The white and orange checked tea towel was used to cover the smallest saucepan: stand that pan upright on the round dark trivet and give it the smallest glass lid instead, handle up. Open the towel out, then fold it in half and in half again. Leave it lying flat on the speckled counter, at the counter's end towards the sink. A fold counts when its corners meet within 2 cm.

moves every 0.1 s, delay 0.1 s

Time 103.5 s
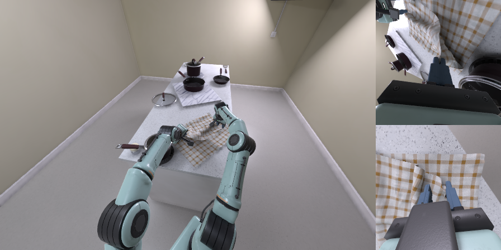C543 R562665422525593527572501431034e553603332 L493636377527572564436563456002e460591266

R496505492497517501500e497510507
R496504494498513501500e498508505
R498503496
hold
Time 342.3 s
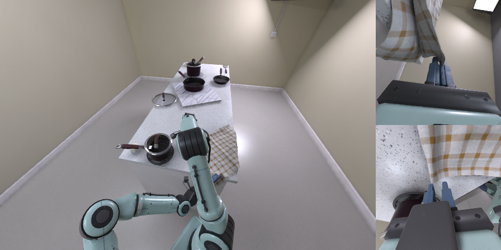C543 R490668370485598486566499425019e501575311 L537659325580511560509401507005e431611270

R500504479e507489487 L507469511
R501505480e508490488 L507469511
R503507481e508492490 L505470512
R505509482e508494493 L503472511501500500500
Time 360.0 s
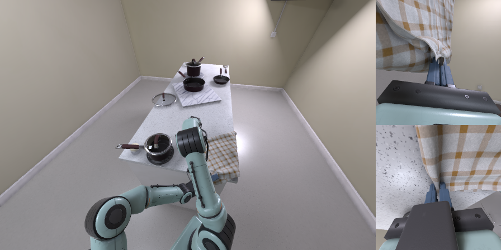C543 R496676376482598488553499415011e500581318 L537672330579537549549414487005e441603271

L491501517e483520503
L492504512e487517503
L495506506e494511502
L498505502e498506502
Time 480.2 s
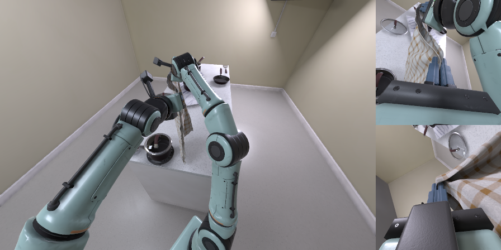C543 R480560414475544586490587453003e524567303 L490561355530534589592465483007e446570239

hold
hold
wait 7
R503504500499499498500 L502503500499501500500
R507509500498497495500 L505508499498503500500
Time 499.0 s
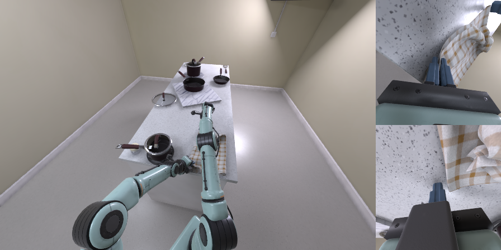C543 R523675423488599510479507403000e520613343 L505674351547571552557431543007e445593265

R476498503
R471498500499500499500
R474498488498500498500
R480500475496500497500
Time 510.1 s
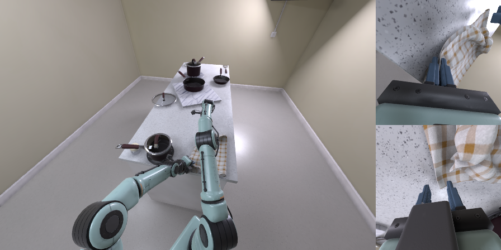C543 R525671415493600501479500402035e518607341 L505674351547571552557431543007e445593265

R497517497499500499500
R498516499
R499514499500500499489
R499509498
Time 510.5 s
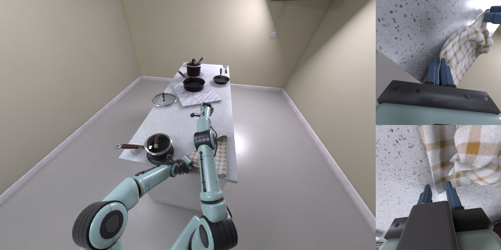C543 R524676415494600500479499402024e516608341 L505674351547571552557431543007e445593265

R499504495500500500491
R499500494
R499501493500500500493
R499501493
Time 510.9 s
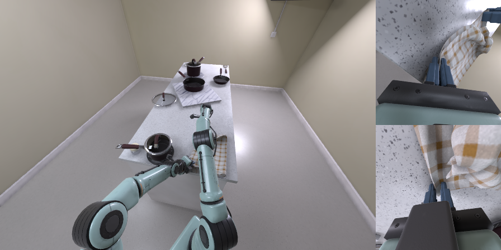C543 R524677413494600501479499402005e515606340 L505674351547571552557431543007e445593265

R498500494
hold
R499500498
hold
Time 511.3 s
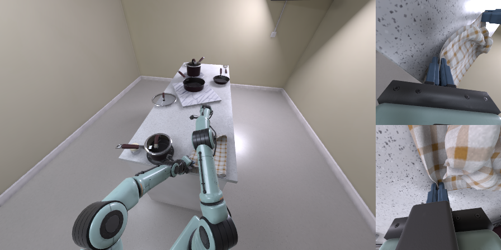C543 R523677411494600501479500402005e514603338 L505674351547571552557431543007e445593265

R500501500500500500495
hold
R500500500
hold
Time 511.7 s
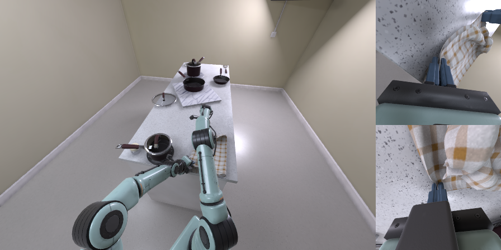C543 R523677411494600501479500402002e514603338 L505674351547571552557431543007e445593265

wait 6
R501496501
R502490501
R502484501
R502481500
R502479498
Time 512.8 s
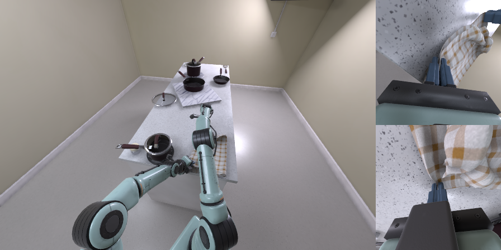C543 R523673411494600501479500402002e515602338 L505674351547571552557431543007e445593265

R502478497
R503478496
R503478496
R503481496
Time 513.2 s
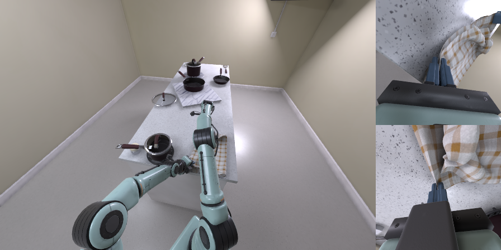C543 R524666410494600501479500402002e516598336 L505674351547571552557431543007e445593265

R503483496
R502489497
hold
hold
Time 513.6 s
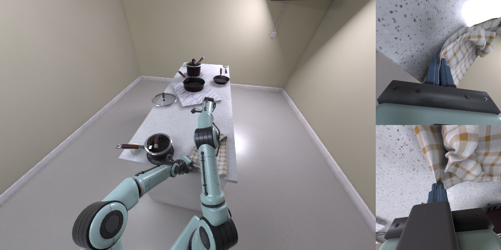C543 R525661409494600501479500402002e516596334 L505674351547571552557431543007e445593265

hold
R498506501
R497513501
R496520501
R496522501 L499502500
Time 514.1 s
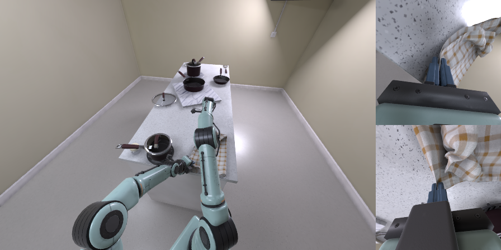C543 R525663409494600501479500402002e516597335 L505674351547571552557431543007e445593265

R496518501 L499498499
R497513501 L498494497
R498507501 L496493495
L495494493
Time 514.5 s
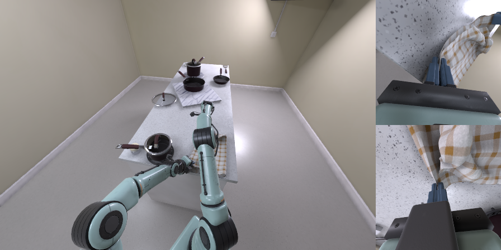C543 R523669409494600501479500402002e515598335 L504673350546572552558431544007e444592264

L495498494
R501501500
L499500499
hold
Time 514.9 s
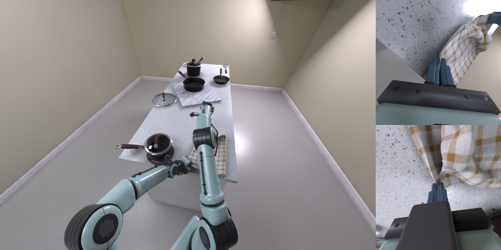C543 R523669409494600501479500402002e515598336 L503672349546572552558431544007e443591263

hold
L501503499
L502506499
L503509499
L502508500
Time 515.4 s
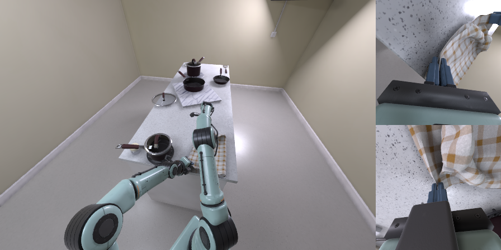C543 R523669409494600501479500402002e515598336 L503673348546572552558431544007e443591263

L501506500
hold
hold
hold
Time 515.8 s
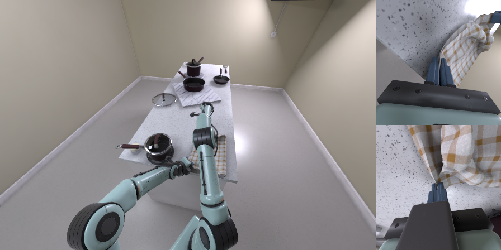C543 R523669409494600501479500402002e515598336 L504674349547571552557430543007e443592264

hold
R501495502
R502490503
R503484502
R504481500
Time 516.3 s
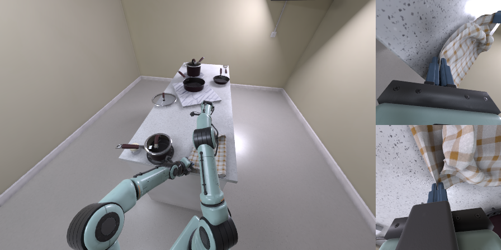C543 R524667410494600501479500402002e515598336 L504674349547571552557430543007e443592264

R504481498
R503484497
R502490498
hold
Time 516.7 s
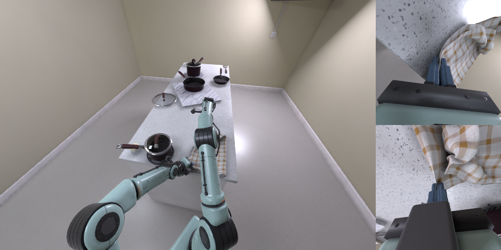C543 R525661409494600501479500402002e516596335 L504674349547571552557430543007e443592264

hold
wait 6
R500500503
R500499505
R501499507
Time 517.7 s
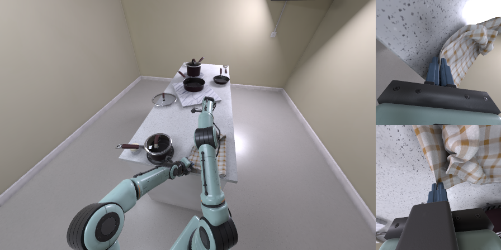C543 R525660409494600501479500402002e517597335 L504674349547571552557430543007e443592264

R502498507
R502499507
R501499507
R501499505
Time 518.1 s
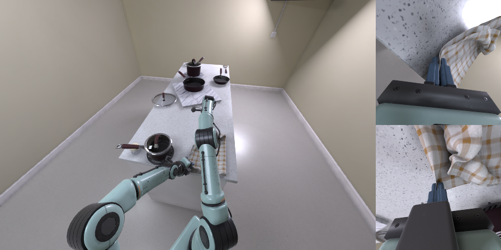C543 R525660411494600501479500402002e518600337 L504674349547571552557430543007e443592264

hold
hold
hold
R501496500
R501493499
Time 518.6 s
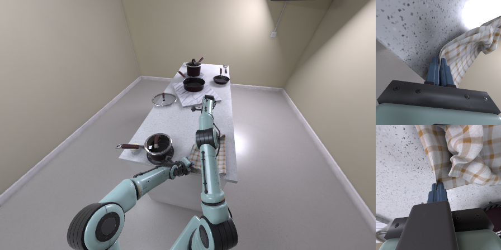C543 R526660412494600501479500402002e518601338 L504674349547571553557430543007e443592264

R501488497
R501487496
R501486495
R502486495
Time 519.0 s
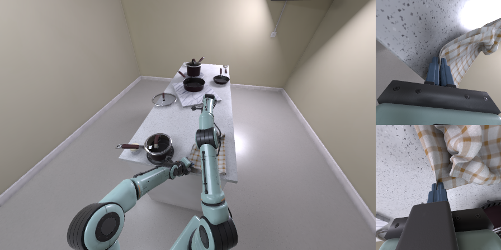C543 R526657411494600501479500402002e518599337 L504674349547571553557430543007e443592264

R502486496
R502488496
R501492498
hold
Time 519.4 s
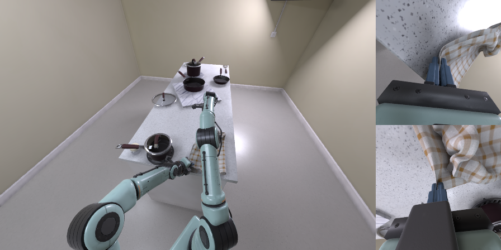C543 R526652409494600501479500402002e518596335 L504674349547571553557430543007e443592264

hold
hold
hold
R500505503
R499511505
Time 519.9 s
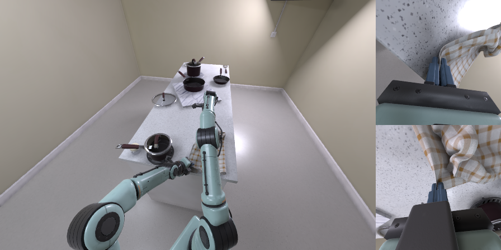C543 R526651409494600501479500402002e518596335 L504674349547571553557430543007e443592264

R498518508
R498522509
R497524509
R496525509
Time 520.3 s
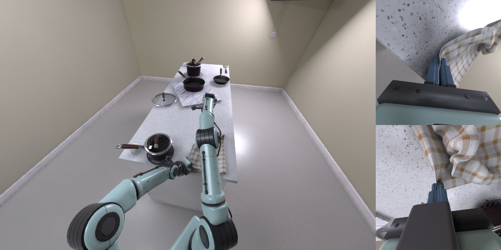C543 R526658412494600501479500402002e518600337 L504674349547571553557430543007e443592264

R495525508
R495526507
R496525506
R497523504
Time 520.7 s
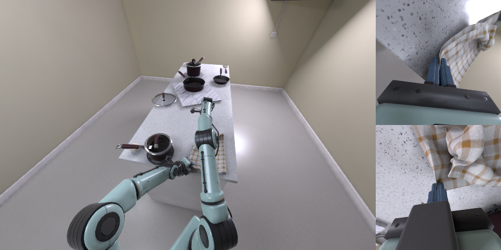C543 R524667414494600501479500402002e517604339 L504674349547571553557430543007e443592264

R497521503
R497520502
R498518502
R498514502500500500518
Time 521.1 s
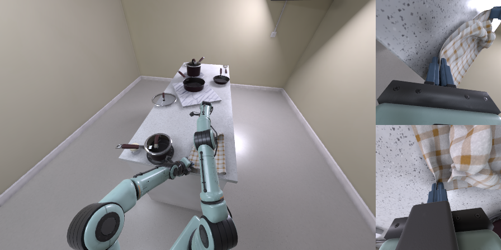C543 R523674415494600501479500402002e516607340 L504674349547571553557430543007e443592264

R500509502
R500503503500500500532
R501496504
R500491505
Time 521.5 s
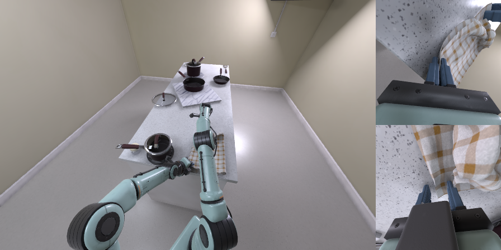C543 R523676415494600501479500402040e516609341 L504674349547571553557430543007e443592264

R501484505
R502479504500500500503
R508477502
R514480499500500500505
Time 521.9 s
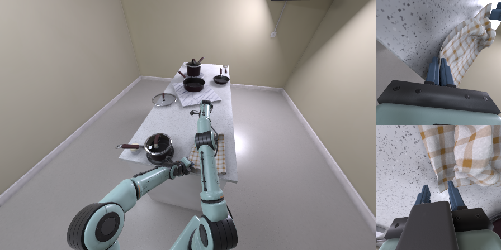C543 R523670417494600501479500402043e518610342 L504674349547571553557430543007e443592264

R523487496
R528492494
R528497494
R524499495
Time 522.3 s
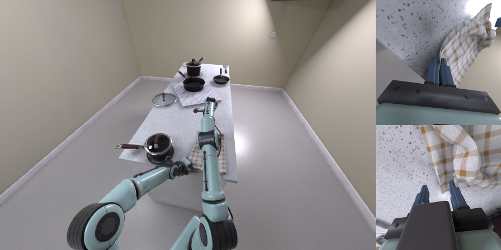C543 R532666415494600501479500402048e522607341 L504674349547571553557430543007e443592264

R514499497
R507500499500500500503
hold
hold
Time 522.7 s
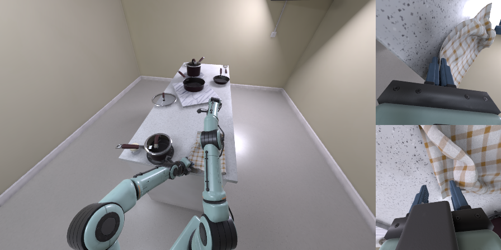C543 R536665414494600501479500402051e524606340 L504674349547571553557430543007e443592264

hold
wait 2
R504503501500500500496
R510507502500500500489
R518512504
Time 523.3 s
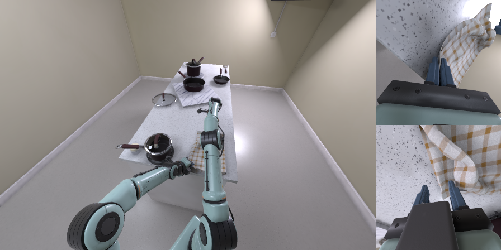C543 R536666415494600501479500402039e524607340 L504674349547571553557430543007e443592264

R522516504
R519517504
R513518503
R506516502
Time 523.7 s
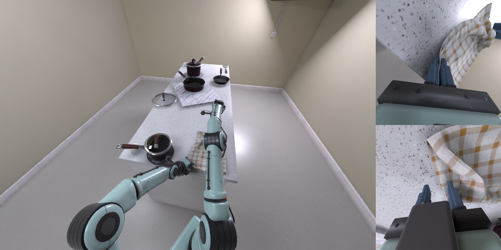C543 R543672416494600501479500402040e528612342 L504674349547571553557430543007e443592264

R503515501
R500513500
R499511500500500500486
R499507498
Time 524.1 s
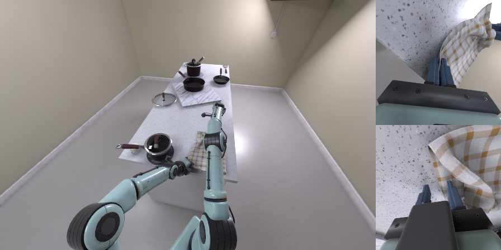C543 R544676416494600501479500402035e528613343 L504674349547571553557430543007e443592264

R499504496500500500480
R499501494e491490497
R499501493500500500493
R499500492
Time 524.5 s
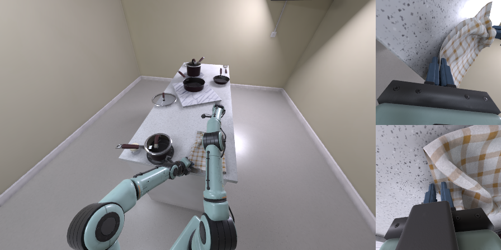C543 R543677414494600501479500402006e526611342 L504674349547571553557430543007e443592264

R499501492
hold
hold
R500501500499500500497
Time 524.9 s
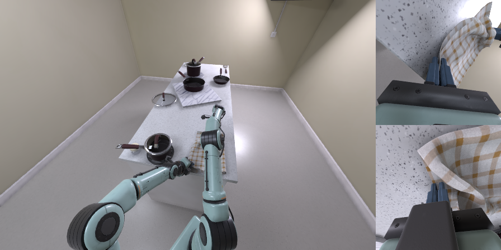C543 R543677412494600501479500402006e524607341 L504674349547571553557430543007e443592264

R500501500499500500494
hold
R500500500
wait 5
R500497502499500498520
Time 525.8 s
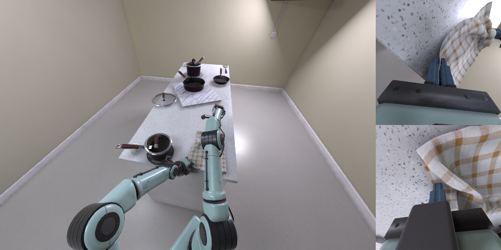C543 R543677412494600500479499402000e525608341 L504674349547571553557430543007e443592264

R500494503497500497540
R501493505497500497540
R502495505497500497513
R502501504
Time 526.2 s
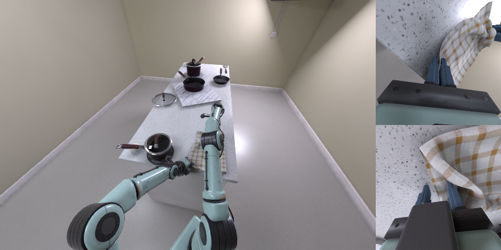C543 R543675413497600498479497402044e526612342 L504674349547571553557430543007e443592264

R500506502
R500509502
R500509501
hold
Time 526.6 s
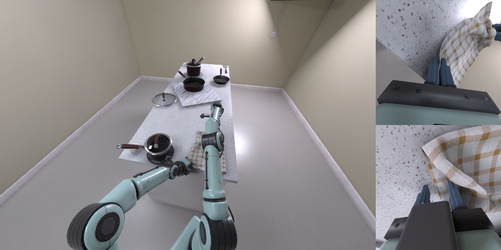C543 R543677414498600497479496402044e526614343 L504674349547571553557430543007e443592264

hold
hold
R500502498500500500491
R499502496500500500480
R499502494
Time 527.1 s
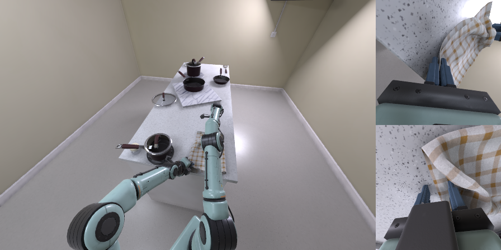C543 R543677413498600497479496402025e525613343 L504674349547571553557430543007e443592264

R498502493500500500492
R498502493
R499502493499500500492
R499502493
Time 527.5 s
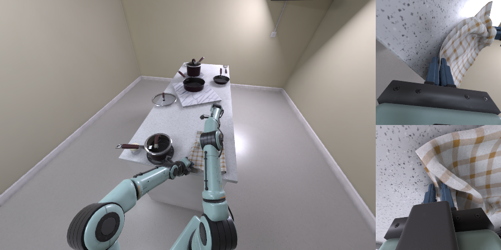C543 R543677411498600497479497402008e523609342 L504674349547571553557430543007e443592264

R499503494
R499503495
hold
hold
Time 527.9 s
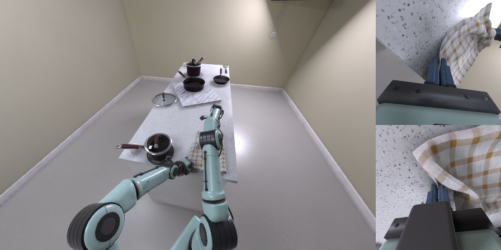C543 R543677410498600496479496402007e522607341 L504674349547571553557430543007e443592264

R500502499500500500495
hold
hold
hold
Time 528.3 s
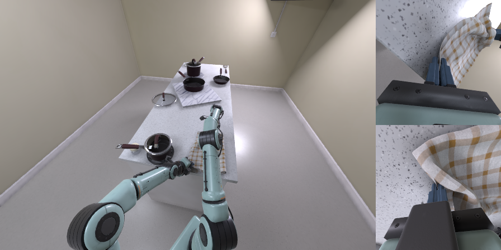C543 R543677409498600497479496402002e522607340 L504674349547571553557430543007e443592264

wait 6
R500501503501500500500
R501500505
R501498508503500499500
R502497510504500499500
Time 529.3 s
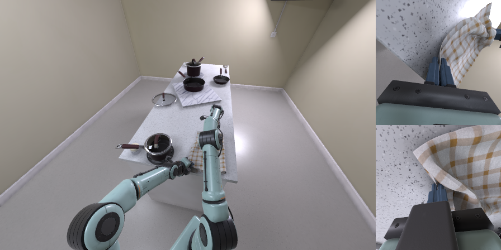C543 R543677410499600498479498402002e523607341 L504674349547571553557430543007e443592264

R502496511504500499500
R502496511504500499500
R502497510504500499500
R502497509504500499500
